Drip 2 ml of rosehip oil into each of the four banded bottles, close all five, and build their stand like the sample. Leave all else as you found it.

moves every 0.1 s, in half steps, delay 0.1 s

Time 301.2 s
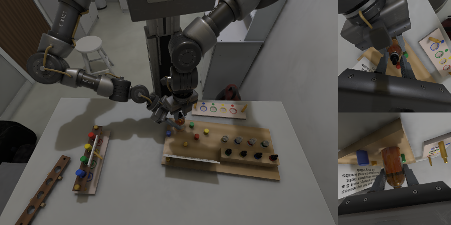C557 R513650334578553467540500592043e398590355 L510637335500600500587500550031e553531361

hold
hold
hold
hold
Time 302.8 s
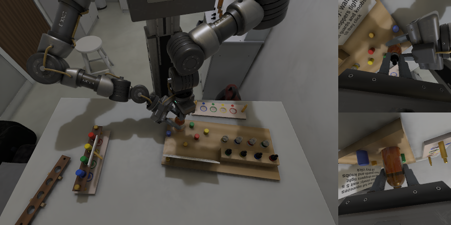C557 R513650334578553467539500592043e398590355 L510637335500600500444500583021e560544361

L500498500500390500500
L500498500501390498500e497502501
L502500501500388500500e499498497
L500498500500390500500e498494499
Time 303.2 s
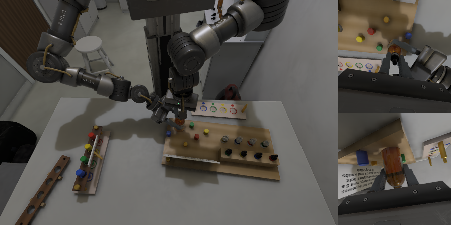C557 R513650334578553467540499592043e399590356 L510637335500600500401500515021e560544361

L500498500500388500500e498500499
L500498500500390500500e500502500
L499498502502392501500e498498499
L500498500502390501500e498494499
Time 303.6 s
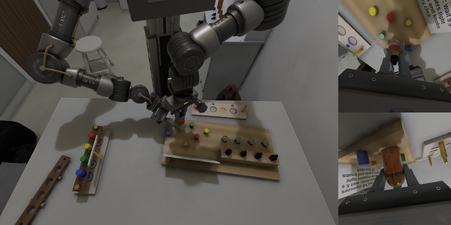C557 R513650334578553467540500592043e398590355 L510637335500600500421500439021e560544361

L499498502500390500500e500500500
L499498502500388500500e500500500
L500498500502390501500e500498500
R502500501 L500498500502390501500e500502500
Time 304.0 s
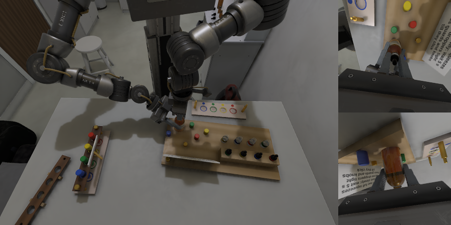C557 R513650334578553467539500592043e399590355 L510636335500600500491500400021e560544361

L500498500500394500500e500500500
L502500501500402500500e503500499
L500498500500424500500e500494500
L500494500500450500500e497492498
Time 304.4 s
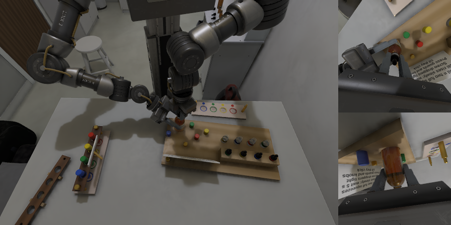C557 R513650334578553467540500592043e399590355 L510636335500600500564500423021e560544361

L500496500500476500500
L500498500500492500500
hold
hold
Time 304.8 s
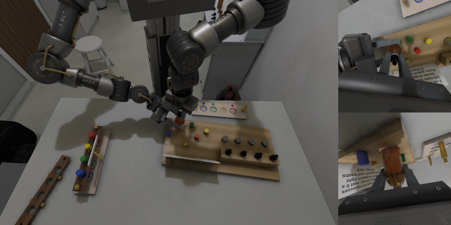C557 R513650334578553467540500592043e399590355 L510636335500600500580500440021e559543361

L500502500
R502500501500500500511 L500504500499500502510
L500504500499500502508
L500502500500500500500
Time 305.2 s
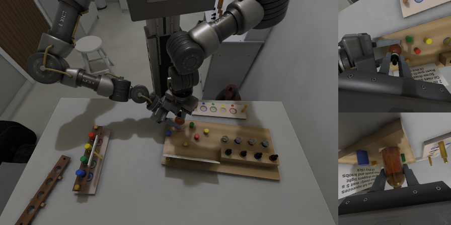C557 R513650334578553467540500592043e399590355 L510636335500600500580500440021e560543361

R500500500
hold
R498494499 L502490501
R500488500 L502480501500506500500
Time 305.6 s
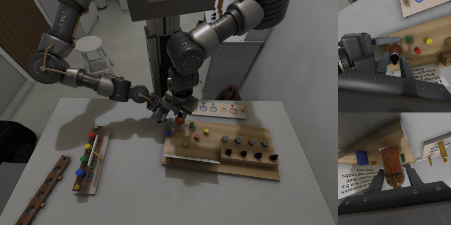C557 R513650334578553467540499592054e399590355 L510636335500600500580500440029e559543361

R499478502 L500466500500522500500
R497470501 L499458502500544500500
R497464501 L499464502500574500500e499450497
R497464501 L500480500500596500500e496454500
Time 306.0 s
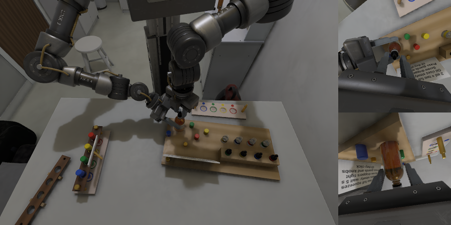C557 R513646334578553467540499592054e397588355 L510630335500600500568500427029e560538360

R497470501 L500492500500606500500e493464500
R499478502 L500498500500606500500e492470502
R500486500 L501498498500596500500
R500494500500500500460 L500500500500578500500
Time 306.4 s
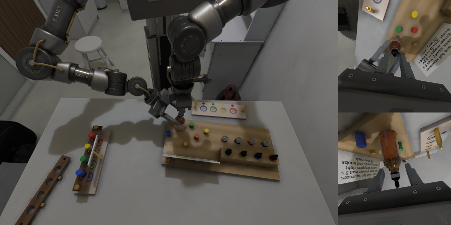C557 R512639334578553467540500592054e396585353 L510627335500600500500500400029e558529361

R500498500500500500460 L500500500500550500500
R500500500500500500460 L499500502500524500500
R502500501500500500460 L502498501500508500500
R500500500500500500470
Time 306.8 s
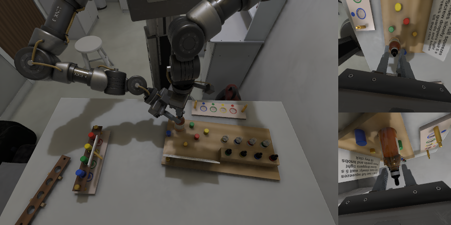C557 R512638334578553467540499592030e395584353 L510627335500600500461500408029e557527361

hold
hold
hold
hold
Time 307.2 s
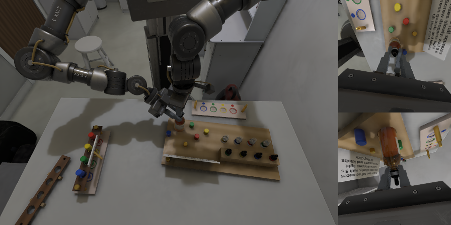C557 R512638334578553467540499592020e395584353 L510627335500600500460500408029e557527361

R499498502499500502500 L500500500500500500497
R499494502 L500498500
R500486500 L498496499
R500480500 L498494499
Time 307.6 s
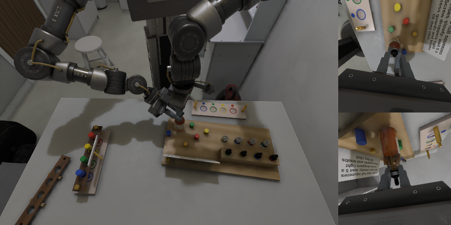C557 R512638334578553466540500592020e395584353 L510627335500600500460500408026e557527361

R502478501 L500492500
R502478501 L502492501
R502486501
R502492501
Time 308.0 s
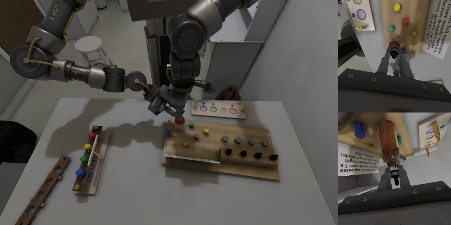C557 R512633334578553466540500592020e395582352 L510625335500600500460500408026e557526361

hold
hold
hold
L499498502500500500474
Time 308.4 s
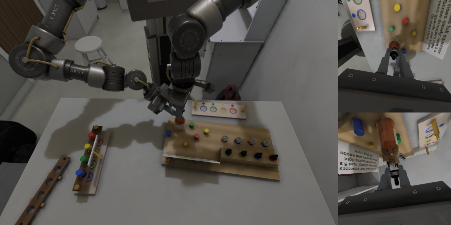C557 R512632334578553466540500592020e395582352 L510625335500600500460500408026e557526361

hold
hold
hold
L501500498
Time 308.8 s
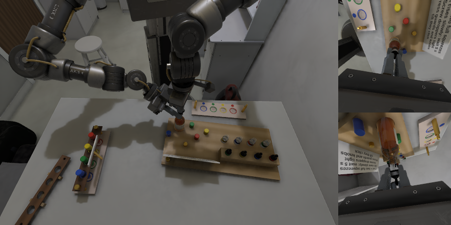C557 R512633334578553466540500592020e395582352 L510625335500600500460500408005e557525361

hold
hold
hold
L500500500500498500522
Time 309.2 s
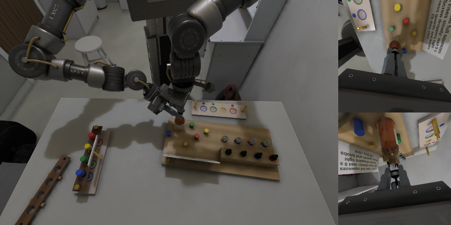C557 R512633334578553466540500592020e395581352 L510625335500600500460500408004e557525361

hold
hold
hold
L500500500
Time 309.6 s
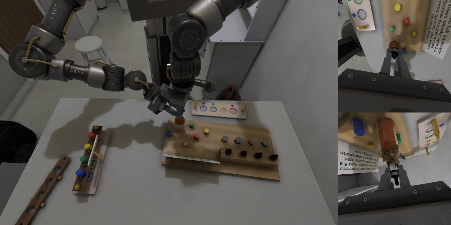C557 R512633334578553466540500592020e395582352 L510625335500600500460500408024e557525361

hold
hold
hold
hold
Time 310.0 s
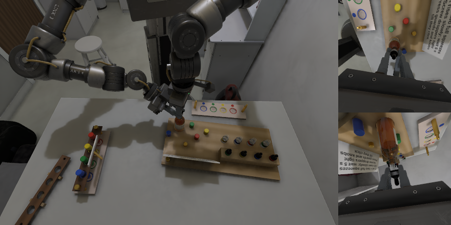C557 R512633334578553466540500592020e395582352 L510625335500600500461500408026e557526361

hold
hold
hold
hold
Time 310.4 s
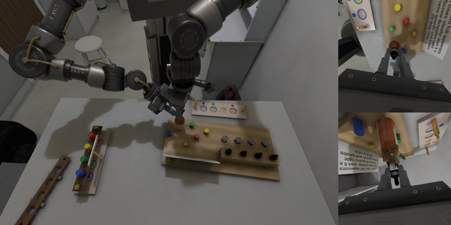C557 R512633334578553466540500592020e395582352 L510625335500600500461500408026e557526361

hold
hold
hold
hold
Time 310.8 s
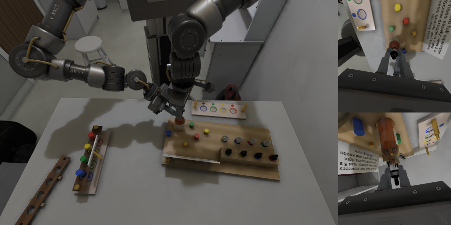C557 R512633334578553466540500592020e395582352 L510625335500600500461500408026e557526361

hold
hold
hold
hold
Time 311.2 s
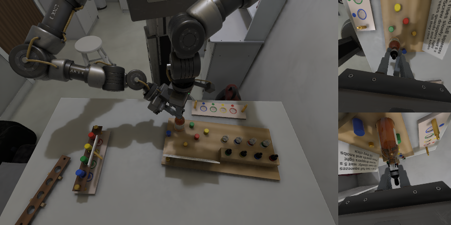C557 R512633334578553466540500592020e395582352 L510625335500600500461500408026e557526361

hold
hold
hold
hold
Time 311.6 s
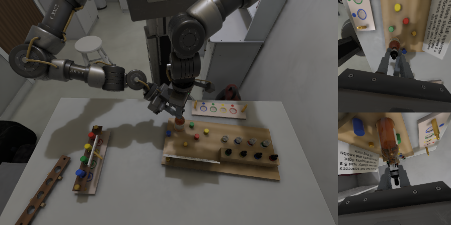C557 R512633334578553466540500592020e395582352 L510625335500600500461500408026e557526361

hold
hold
hold
hold
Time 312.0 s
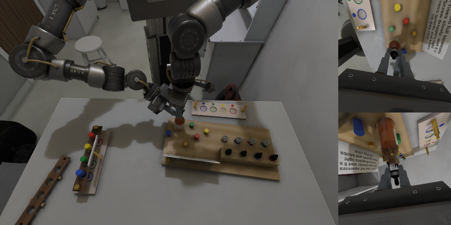C557 R512633334578553466540500592020e395582352 L510625335500600500461500408026e557526361

hold
hold
hold
hold
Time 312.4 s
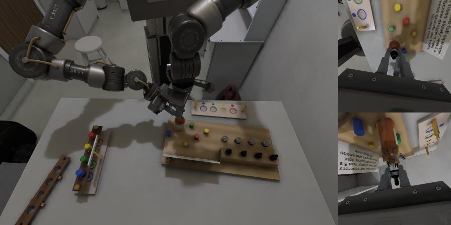C557 R512633334578553466540500592020e395582352 L510625335500600500461500408026e557526361

hold
hold
hold
hold
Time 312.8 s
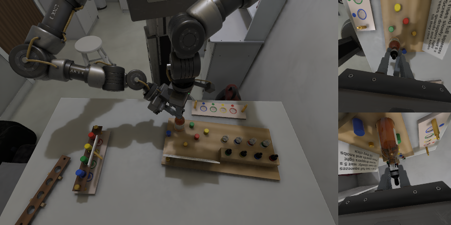C557 R512633334578553466540500592020e395582352 L510625335500600500461500408026e557526361

hold
hold
hold
hold
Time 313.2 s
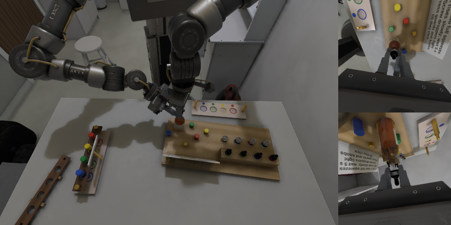C557 R512633334578553466540500592020e395582352 L510625335500600500461500408026e557526361

hold
hold
hold
hold
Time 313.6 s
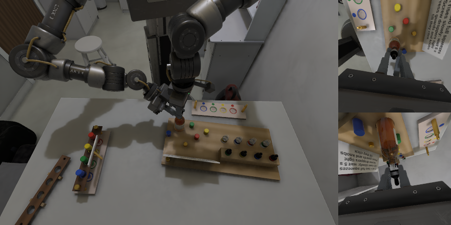C557 R512633334578553466540500592020e395582352 L510625335500600500461500408026e557526361

hold
hold
hold
hold
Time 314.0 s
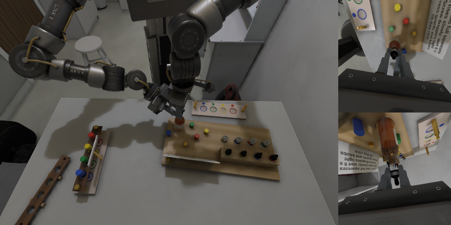C557 R512633334578553466540500592020e395582352 L510625335500600500461500408026e557526361

R500492500 L500482500
R500480500e498484492 L500464500
R500462500e496472486 L500446500
R500446500e497464482 L500434500
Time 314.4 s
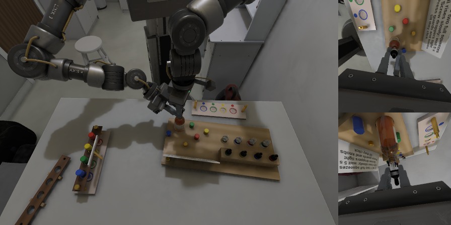C557 R512631334578553466540500592020e395580351 L510622335500600500461500408026e558523361

R502436501e496458479 L502428501
R502430501e500452477 L500428500
R500440500e500456479 L502440501
R500456500e502466485 L502458501
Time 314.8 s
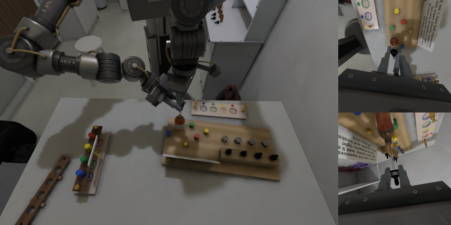C557 R512618334578553466540500592020e394572347 L510607335500600500461500408026e559512363

R508476498e507482488 L506476497
R518490492e520492486 L516488493
R539498486e537502480 L538498487
R558500481e558500472 L561500480
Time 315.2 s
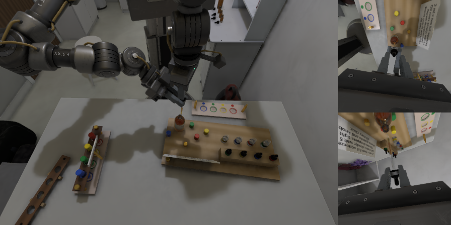C557 R514611334578553466540500592020e396567344 L512601334500600500460500408026e561508365

R581500473e580500466 L582500471
R596500466e595500465 L598500467
R605500464e604500468 L605500464
R603500463e603498475 L605502464
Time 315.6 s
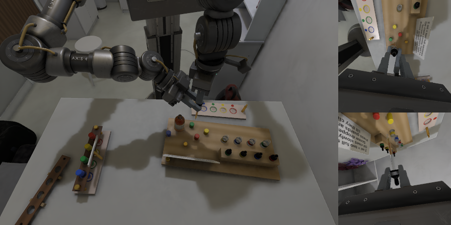C557 R530611328578553467539500592020e412567337 L528600329500600500461500408026e572507365

R597502464e598500483 L599502465
R592504466e594500490 L594506467498502499500
R576516473 L577518471
R559532479 L558534481
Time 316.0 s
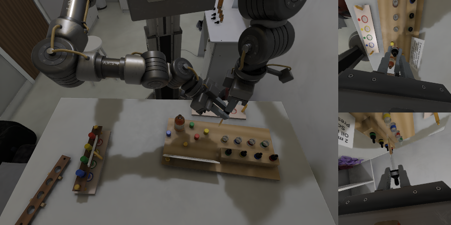C557 R551612320578553467540500592020e433567333 L549601321500600500460500408026e585508367

R535548488 L537550489
R515556495 L516560493e505538491
R503554499 L504566498e497542489
R497548501 L500562500e494540490
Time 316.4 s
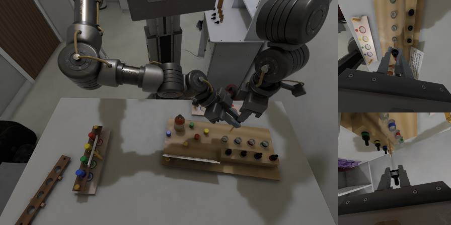C557 R560621317578553467540500592020e443573335 L559611318500600500460500408026e588514366

R497534501 L500546500
R500520500 L499530502
R501510503 L499514502
R499504502
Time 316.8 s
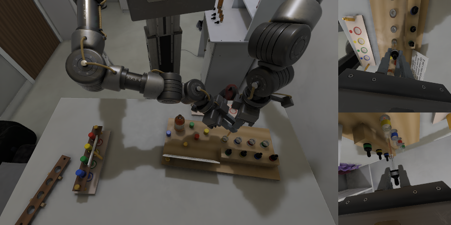C557 R560629317578553466540500592020e443577337 L558622318500600500460500408026e588521364

hold
hold
hold
hold
